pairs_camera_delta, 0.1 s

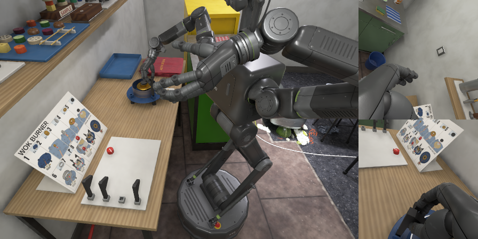R -181 -246 1335, 17 87 47, -78 41 -47, 8, tips 15 36 124, 24 59 126, 6 59 125, -10 43 56, -22 42 51. L -22 -114 446, -91 -12 39, 29 -87 40, 96, tips 15 12 123, 21 -106 124, 4 -106 125, -13 -107 122, -28 -104 102. Base. Camera 901, -1 -74 -68

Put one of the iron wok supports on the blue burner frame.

R: position x=+0 y=+3 z=+4 rotation rx=+0.1 ry=+0.3 rz=-0.3 grip=-8 thumb thumb_x=+4 thumb_y=+31 thumb_z=-16 index index_x=-3 index_y=-17 index_z=-7 middle middle_x=-1 middle_y=-16 middle_z=-8 ring ring_x=+0 ring_y=+0 ring_z=+0 little little_x=+0 little_y=+0 little_z=+0 | L: position x=+0 y=+0 z=+0 rotation rx=+0.1 ry=+0.0 rz=+0.0 | base forward=+0 left=+0 turn_left=+0.0
